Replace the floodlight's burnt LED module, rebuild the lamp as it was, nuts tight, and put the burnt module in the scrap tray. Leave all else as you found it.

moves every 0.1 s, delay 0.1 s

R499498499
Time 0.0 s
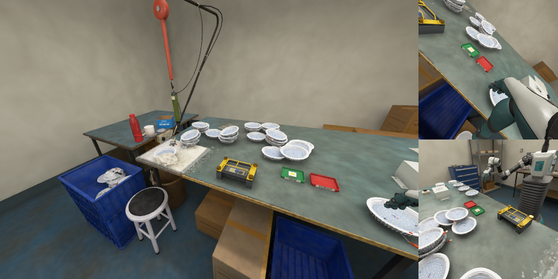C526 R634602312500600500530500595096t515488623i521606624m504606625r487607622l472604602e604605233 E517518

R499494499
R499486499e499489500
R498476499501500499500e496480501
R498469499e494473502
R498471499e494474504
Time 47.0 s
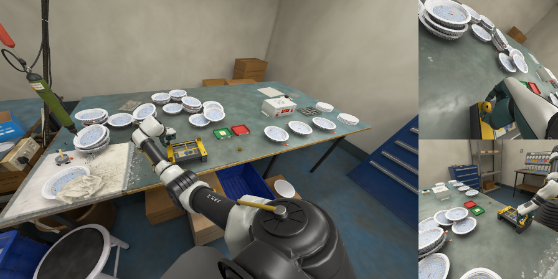C541 R446637398500600500526500597012t515528624i515564625m507544563r490542557l478541551e485605308 E455538

R503474499
R512462502
R523460504
R530468506500497500500
R534481507500492500500t500508498i501492498
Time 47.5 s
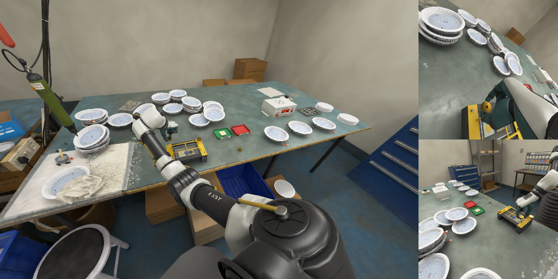C541 R452623399500600500526500597012t515528624i515564625m507545563r490543556l478541551e488603312 E455538

R539493508500487500500t500510497i501490497
R544500510500484500500t500506498i501494498
R549506511500483500500
R551509512500484500500t501506499
R553511511500485500500t501508499i501493499
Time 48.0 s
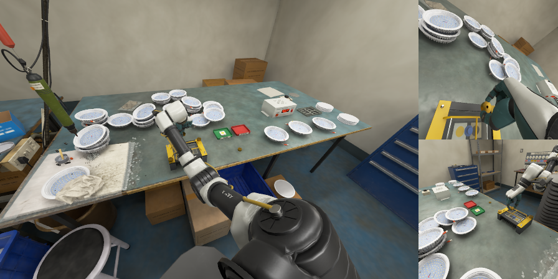C541 R474623404500600500502500600012t515528624i516564625m507545563r490543556l478541551e512611317 E455538

R551513511500485500500t501507499i501494499
R550516511500484500500i501493498
R547518510500483500500
R541521509500485500500t501508498i501492498
R536525508500489500500t501510498i501490498
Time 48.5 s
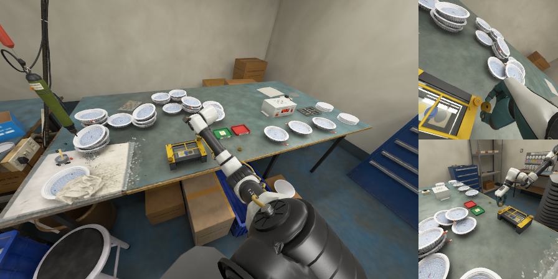C541 R500633411501600500472500596011t515528624i516564625m507545563r490543556l478541551e544609320 E455538

R531534506500494501500t501512497i501489497
R527541505t501506498i501494498
R518541503t501507498i501493498
R510534501
R503523499t501509498i501491498
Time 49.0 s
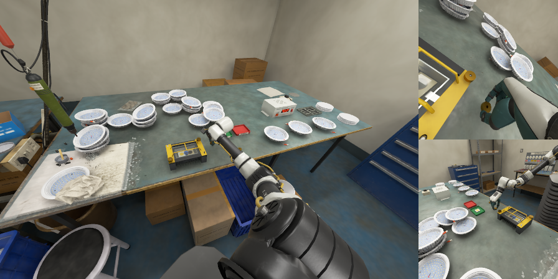C541 R511651414500600499467500594011t515528624i516564625m507545563r490543556l478541551e552610317 E455538

R501512499t501505499i501495499
R500504499t500502500i500498500
Rt500499500i500501500
Rt500497500i500503500
Rt500496500i500504500
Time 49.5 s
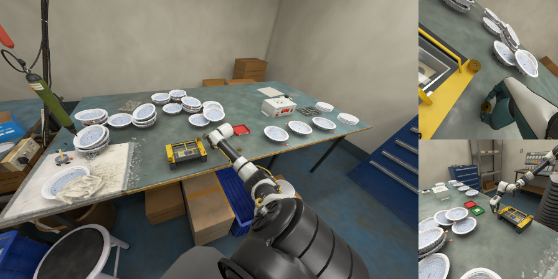C541 R512656414500600500467500594013t515527624i516565625m507545563r490543556l478541551e551611316 E455538

R500498499
Ri500503500m500499504r500498503l500500502
Ri500503500m500500506r500497504l500499503
Rt500499500m500500506r500498506l501498506
Rm499500506
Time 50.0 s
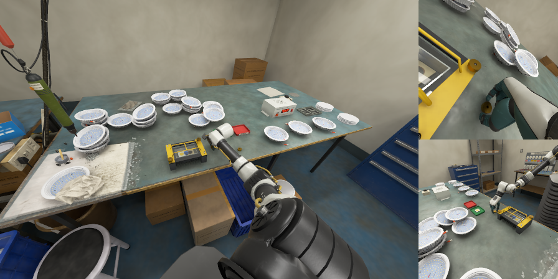C541 R512656414500600500467500594019t515523624i516570625m507544568r490541559l478541553e551611316 E455538

Rm499499505l500500503
Rr500500502l500500502
Ri499500500m500500502r500500502l500500502
Rr500500502
R500492498r500500502
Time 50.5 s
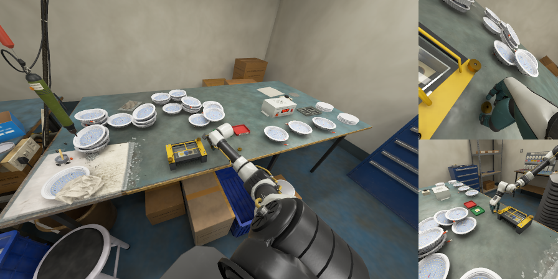C541 R512656414500600500467500594020t515522624i515572625m506543573r490541564l478539559e551611316 E455538

R500479498m500500501l500500501
R498465497
R495453495r500500501
R488449489
R481450484
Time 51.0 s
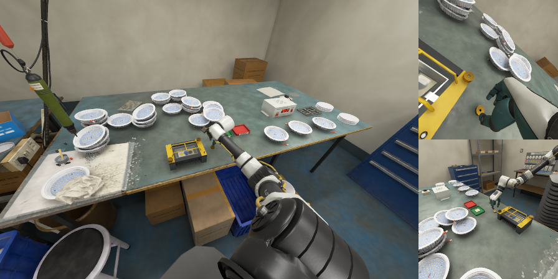C541 R509637411500600500467500594020t515522624i515572625m506543574r490540566l478539559e555607319 E455538

R478459481500497500500t500502500i500497500
R479472482500492500500t501507499i501492499m500500499r500500498l501500499
R481484483500486500500t500503500i500496500m500501500r500500499l501500500
R481490484500483500500t500499500i500501500r500500501
R480492482500481500500m500500501r500500501
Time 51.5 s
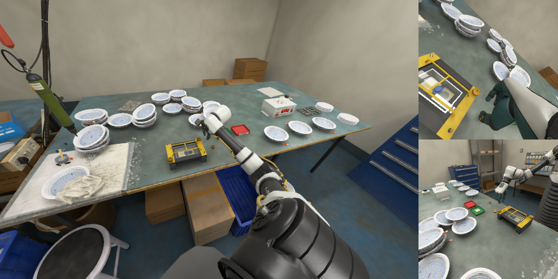C541 R499627403500600500449500586016t515525624i515569625m506544574r490540566l479539559e555605320 E455538

R476494480500480500500
R473497477500480500500
R469501474499481500500
R466503471500481500500
R465504470500481500500
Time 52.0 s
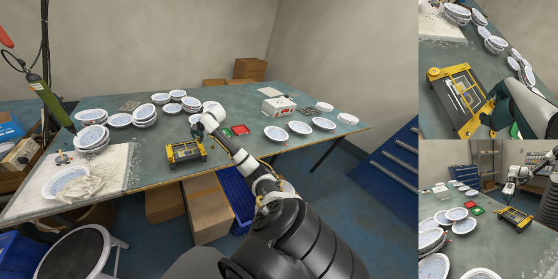C541 R485627392500600500426500567018t515524624i515570625m506543574r490540566l479539559e549609319 E455538

R465504470500481500500
R465504470500481500500
R465504470500481500500
R464504470500480501500
R467503473500482501500
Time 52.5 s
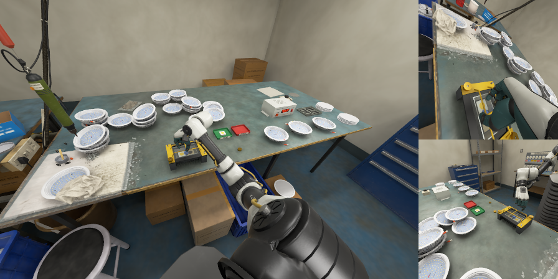C541 R467630378500600501407500538018t515524624i515570625m506543574r490540566l479539559e534617314 E455538

R473503477499485500500
R480502482500489500500
R488501489500493500500
R494499494
hold
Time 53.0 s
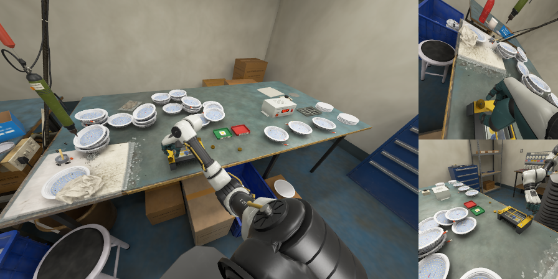C541 R458631371500600500402500521018t515524624i515570625m506543574r490540566l479539559e525619311 E455538

hold
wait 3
R495505499
R490512499
R491517499
R498516500
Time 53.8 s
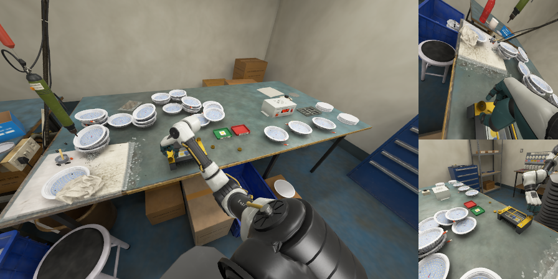C541 R456636371500600500402500521018t515524624i515570625m506543574r490540566l479539559e521620309 E455538

R510511505
R516503509
R511499502
R500499488
R496499478i500494499
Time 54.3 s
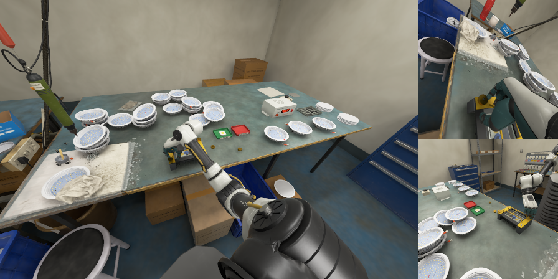C541 R459639373500600500402500522020t515524624i514575626m506543574r490540566l479539559e526621309 E455538

R495498475i502492499
R487498486i502490499
R475498499i501491499
R481499511i500499500
R496499516i499502500
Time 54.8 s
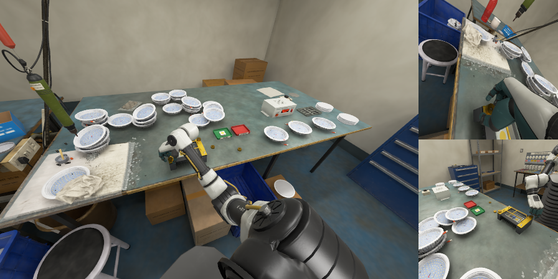C541 R452639368500600500402500521017t515523624i516567625m506543574r490540566l479539559e517622306 E455538

R505498519
R505497520t495503500
R514497512
R524498499500499500500t494508499
R518498487t498504499
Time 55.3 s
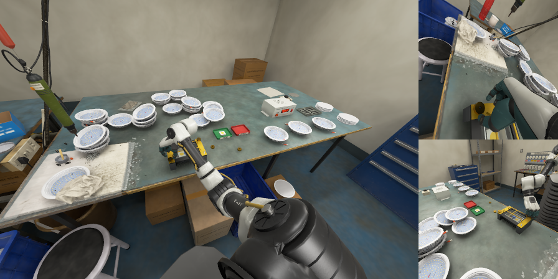C541 R456639375500600500402500521018t515523625i515569625m506543574r490540566l479539559e524620311 E455538

R503497481t500501500
R496498477t502499500
R495499475i502494500
R487499484i502491499
R476498498i501492499
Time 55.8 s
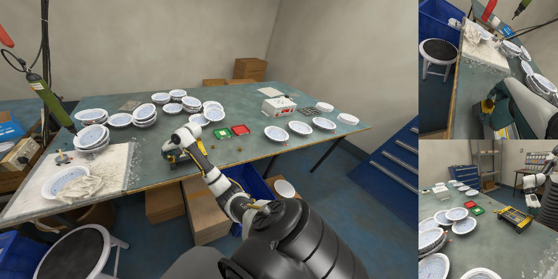C541 R457639366500600500402500521018t515524624i515570625m506543574r490540566l479539559e524623306 E455538

R482498520i500499500
R498499534
R519498527
R527497507t494506500
R518499478t496505500
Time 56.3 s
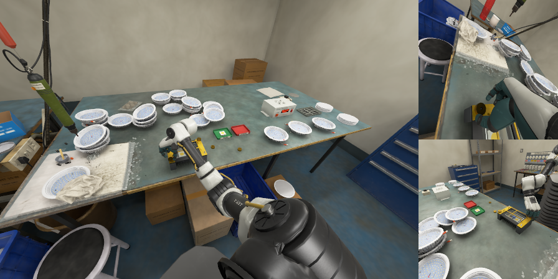C541 R457639376500600499402501521020t517522624i515569625m506543574r490540566l479539559e524619312 E455538

R500498461t498501500
R481498469
R473499490i502490499
R482497521i500497500
R500499536i499500500
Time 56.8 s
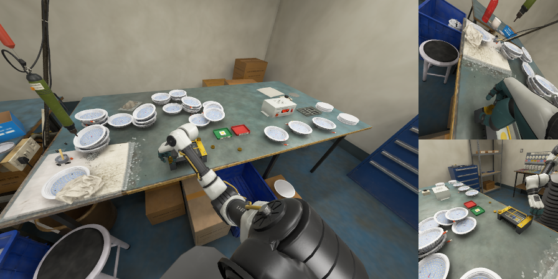C541 R452639367500600500402500521018t515524624i515570625m506543574r490540566l479539559e517622307 E455538

R520498528
R528498508t494506500
R518499478t497505499
R499497461t499501500
R480498469
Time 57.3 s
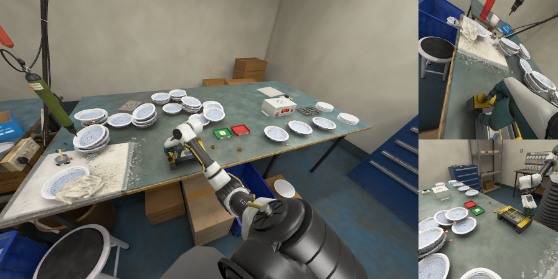C541 R458639368500600500402500521022t515524624i513578626m506543574r490540566l479539559e525622307 E455538

R474499490i502490499
R483498520i501497500
R501499536
R519498528
R525497507t494507499
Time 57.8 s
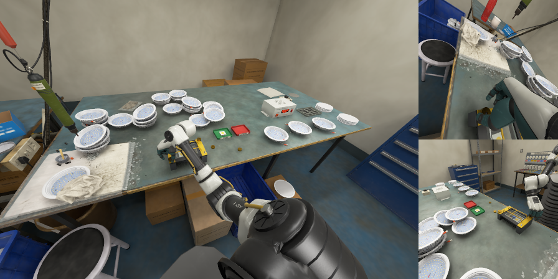C541 R455639376500600499402500521021t517521625i515570626m506543574r490540566l479539559e520619312 E455538

R516499477t498504499
R499497461t500501500
R481498469i501497499
R475498492i502491499
R484498521i500498500
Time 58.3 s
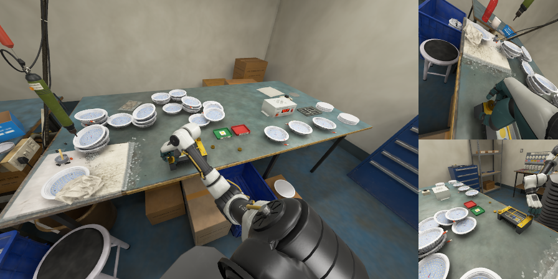C541 R455639366500600500402500521018t515524625i515571626m506543574r490540566l479539559e519623305 E455538

R501499536
R519499527
R525498507t494506499
R516499478t497504499
R499497462t499501500
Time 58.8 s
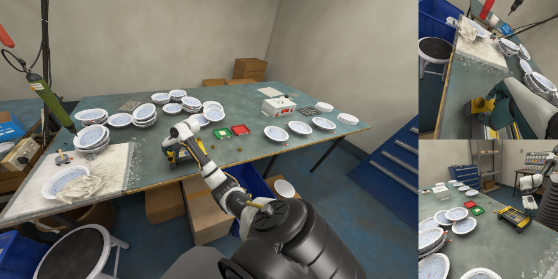C541 R459639374500600499402500521018t516523625i515570626m506543574r490540566l479539559e526620310 E455538

R481498469t499500500i501497499
R475498491i502491499
R484497520i500498500
R501499536
R519499527
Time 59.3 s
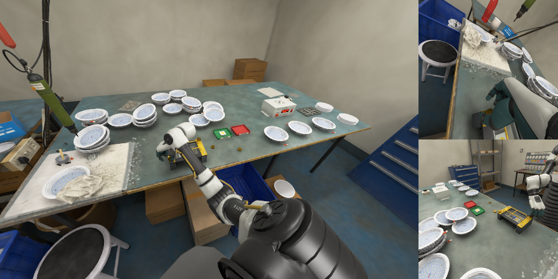C541 R453639373501600499402501521024t522518625i515570626m506543574r490540566l479539559e518620310 E455538

R525498507
R516499477t497504499
R499497462t499501500
R481498469i501497499
R475498491i502491498
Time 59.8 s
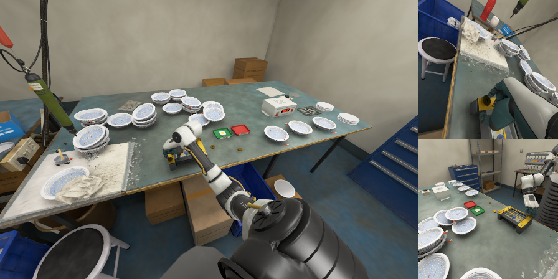C541 R457639366500600500402500521020t515524624i514574626m506543574r490540566l479539559e523624305 E455538

R484497521i500498499
R501499536
R519499527
R525498507
R516499478t498504499
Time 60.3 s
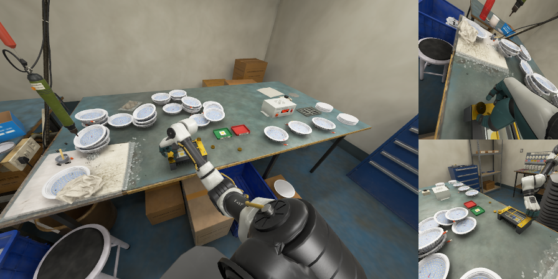C541 R457639376500600499402501521019t515522625i515570625m506543574r490540566l479539559e523619311 E455538

R499497462t500501499
R481498469
R475498490i502491500
R483497520i500497500
R499499537i500499500
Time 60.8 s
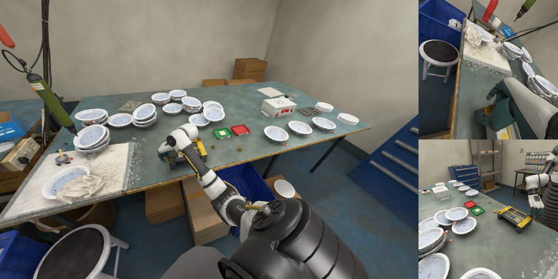C541 R452639369500600500402500521018t516524624i515570625m506543574r490540566l479539559e518622307 E455538

R507499531
Rt494507500
R499498501t497505500
Rt499501500
hold
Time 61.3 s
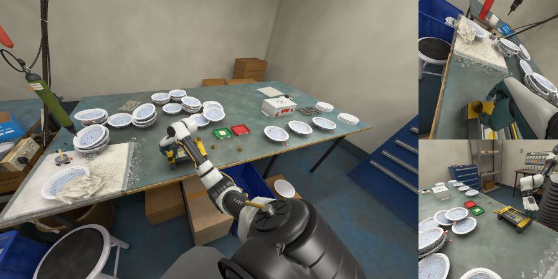C541 R453639376500600499402500521017t515524624i515570625m506543574r490540566l479539559e517618311 E455538

hold
R501499499
R501500499
R501499499
hold
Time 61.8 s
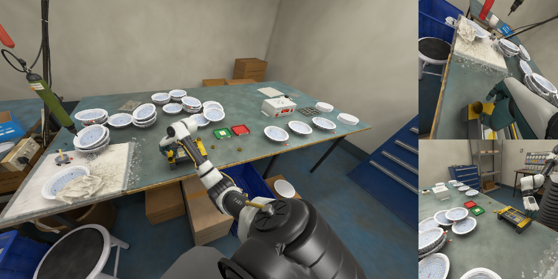C541 R454639376500600500402500521018t515524624i515570625m506543574r490540566l479539559e518618311 E455538

hold
hold
R513498496
R523498490
R517498475
R499498463
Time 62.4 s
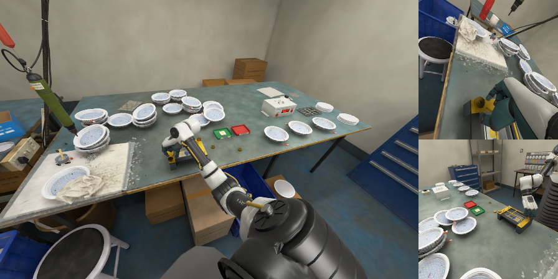C541 R460639373500600500402500521020t515524624i514574626m506543574r490540566l479539559e526620310 E455538

R481499470
R475499491i502490499
R483498520i500497500
R501499535500500500500i500499500
R519498527
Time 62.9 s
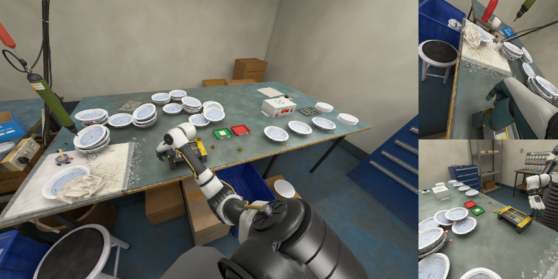C541 R453639371501600499402501521021t521521625i515569625m506543574r490540566l479539559e518620310 E455538

R525497507t494506499
R516499478t498503500
R499497462
R481498469
R475499491i502491499
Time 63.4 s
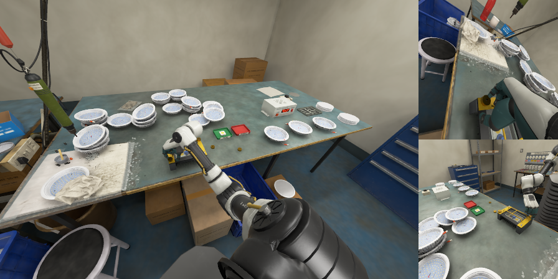C541 R456639366500600500402500521019t515524625i515572626m506543574r490540566l479539559e524624305 E455538

R484498520i500498500
R501499535
R519498528
R525498507
R516499478t498503499
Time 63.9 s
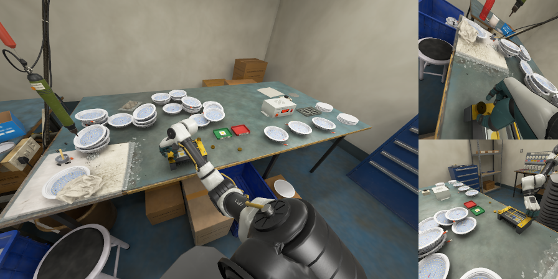C541 R458639375500600500402500521019t515523625i515570626m506543574r490540566l479539559e524619311 E455538

R499497461
R481498468
R475499490i502491499
R484498521
R501499536i500499500
